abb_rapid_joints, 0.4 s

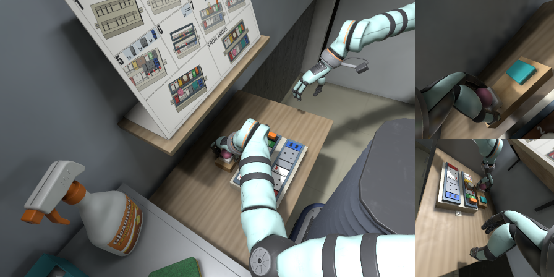R joints 19 64 -35 127 69 -63 27, 373 -206 121, 0 0 -100, 71 71 0, 43, tips 13 11 104, 18 68 105, 4 67 105. L joints 44 28 -57 89 38 -83 89, 516 85 43, 0 0 -100, -100 0 0, 52, tips 12 -7 105, 18 -71 105, 4 -71 105. Torso joints 290. Base. Camera 269 408 671, 43 -44 -79, -82 -56 -14
T_ROB_R: MoveAbsJ [18.6,64.0,-34.8,127.1,69.2,-62.8,27.2], vmax, fine, tool0;
T_ROB_R: g_MoveTo 43.4;
T_ROB_R: Set_thumb [12.8,11.4,104.3];
T_ROB_R: Set_index [17.6,67.5,105.3];
T_ROB_R: Set_middle [3.5,67.1,105.0];
T_ROB_L: MoveAbsJ [43.9,28.3,-56.6,89.5,38.5,-83.3,89.3], vmax, fine, tool0;
T_ROB_L: g_MoveTo 51.7;
T_ROB_L: Set_thumb [12.4,-7.1,104.6];
T_ROB_L: Set_index [17.5,-71.4,105.4];
T_ROB_L: Set_middle [3.8,-71.3,105.4];
Set_torso [290.3];
Set_base [0.0,0.0,0.0];

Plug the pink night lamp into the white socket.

T_ROB_R: g_MoveTo 43.6;
T_ROB_R: Set_thumb [12.9,11.1,104.3];
T_ROB_R: Set_index [17.9,67.0,105.3];
T_ROB_R: Set_middle [3.5,67.3,105.0];
T_ROB_L: g_MoveTo 38.8;
T_ROB_L: Set_thumb [12.5,-13.7,104.6];
T_ROB_L: Set_index [17.5,-64.1,105.4];
T_ROB_L: Set_middle [3.8,-64.0,105.5];
